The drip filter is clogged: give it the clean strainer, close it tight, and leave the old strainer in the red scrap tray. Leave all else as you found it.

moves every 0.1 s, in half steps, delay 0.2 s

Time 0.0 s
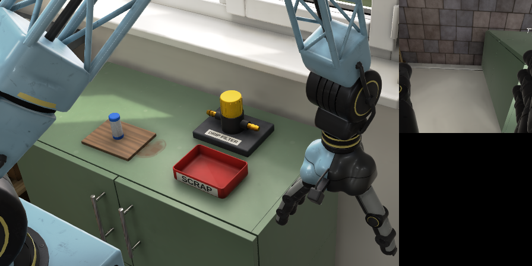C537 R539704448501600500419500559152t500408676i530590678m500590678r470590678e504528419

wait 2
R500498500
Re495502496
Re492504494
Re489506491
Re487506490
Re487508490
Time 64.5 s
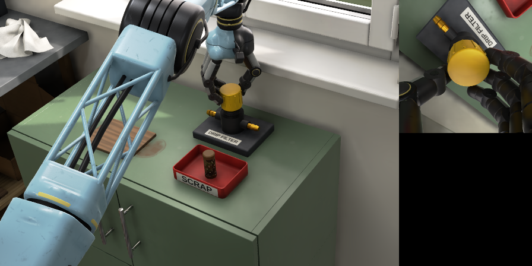C537 R497722588494600499401494485035t500472675i530533679m500530678r470514674e473623481

R501512503498500504500
R499510502
R500510500
R500510500
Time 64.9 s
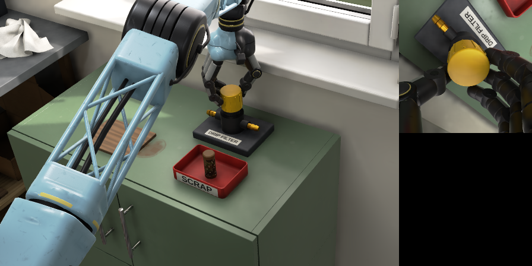C537 R497724589492600498402492485035t500472675i530533679m500530678r470514674e473627482

R500508500
hold
Rt500523492i500478494
hold
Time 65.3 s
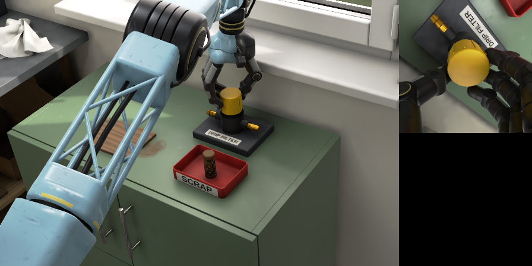C537 R497726589492600498402492485035t500472675i530533678m500530678r470514674e473628482

R501502498500502500500
R503502499500518500500
R507502499500536500500
R510502498500560500500
R513502495500580500500
R514502493501590498500
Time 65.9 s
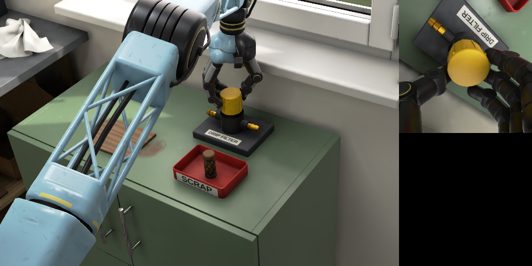C537 R498726589492600500400492503035t500472675i530533678m500530678r470514674e473626482

R513502490501590498500
R511502489500590500500
R509502489500590500500
R507502488499590497500e465468501
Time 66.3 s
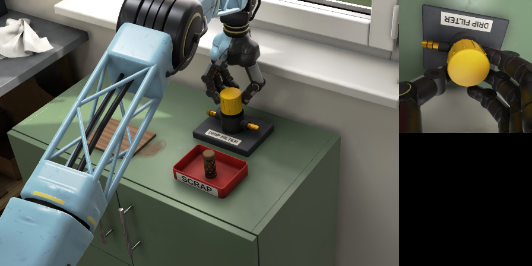C537 R500726588493600504418492556035t500472675i530533678m500530678r470514674e472621480

R506502485499590497500e460470503
R504502486499588497500
R502502486499588497500
R499502487499590497500
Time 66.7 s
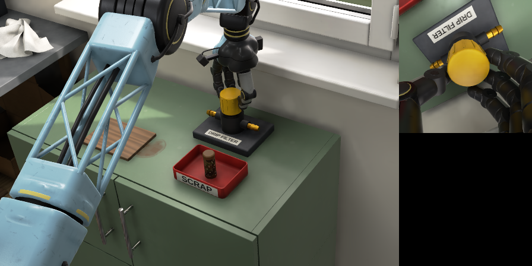C537 R502726585497600508471492595035t500472675i530533678m500530678r470514674e466614480

R497502486499590497500
R496502488498590499500
R494502489498590499500
R493502491499588497500
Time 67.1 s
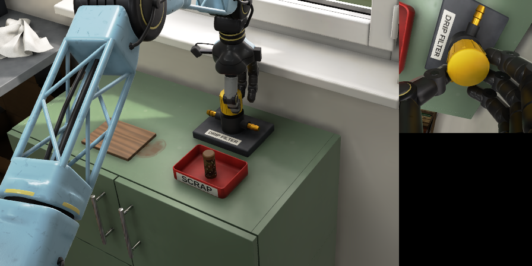C537 R501726582503600508543492590034t500472675i530533678m500529678r470514674e455609481

R490502492499586497500
R492502494498586499500
R491500496498586499500
R490500498499586497500
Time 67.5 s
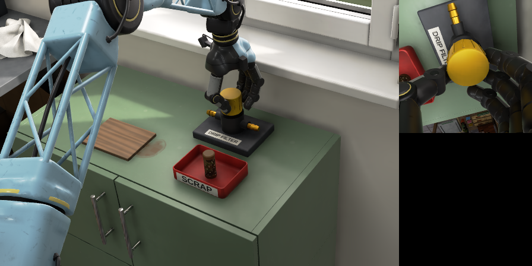C537 R499726580507600504589492545034t500471675i530532678m500529678r470514674e446609484

R489502500499586497500
R490500502498586499500
R491500505498586499500
R491502505498586499500e477538519
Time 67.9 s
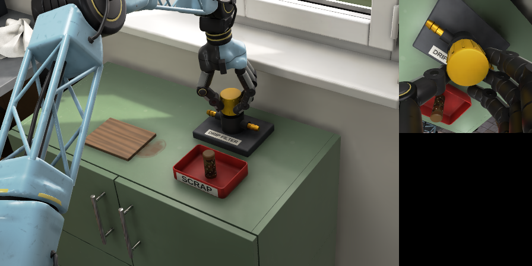C537 R496726580508600500599492491034t500471675i530532678m500529678r470514674e440612486

R492500508498586499500
R494500510498586499500
R497500512499586497500
R499500513499584497500
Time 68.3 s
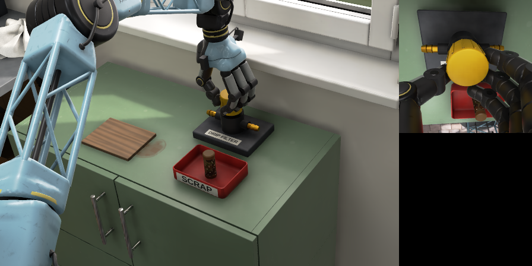C537 R494726581506600495574492434034t500471675i530532678m500529678r470514674e436619490

R500500511498580499500
R502500510500566500500
R504500506500546500500
R504500502498524499500
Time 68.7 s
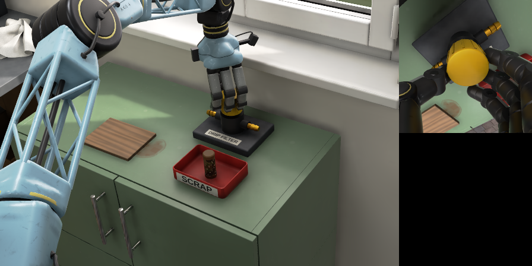C537 R493726583502600492522492403035t500471675i530532679m500529678r470514674e436627492

hold
R503500499
hold
Rt500517495i500484496m500488497
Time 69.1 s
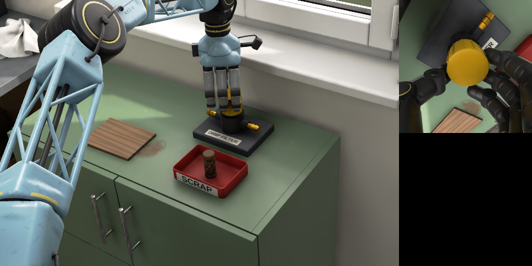C537 R493727585500600492499492400035t500471675i530532679m500529678r470514674e437629493

R503500499500498500500t500505499i500495499m500497499
Rt500499500i500501500m500501500
Rr500501500
Rt500499500r500502500
Ri500501500m500501500
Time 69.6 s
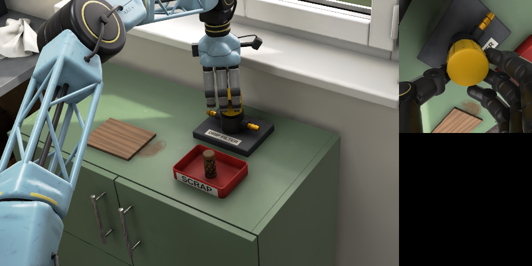C537 R493726585500600492500492400037t500470676i530533679m500530679r470514674e437629493

Rt500497500i500503500m500503500r500504501
Rt500493500i500506500m500507500r500512502
R501500498500494500500t500488500i500508499m500511499r500520503
R499500497500478500500t500489499i500505499m500506499r500518502
R498498495499460502500t500495500i500501500m500502500r500512502
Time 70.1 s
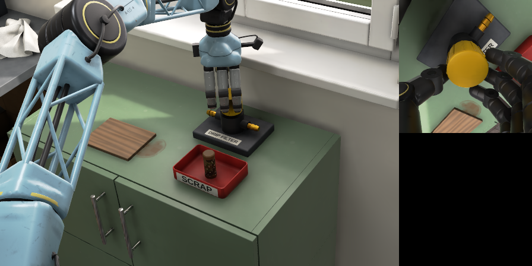C537 R493727584500600492500492400045t500466676i530537679m500534679r470520675e437629493

R499500491499438502500t500499500i500498500m500499500e511470489
R505500489500422500500t500502500e515458485
R505498489500416500500r500501500
R505498489500416500500r500501500
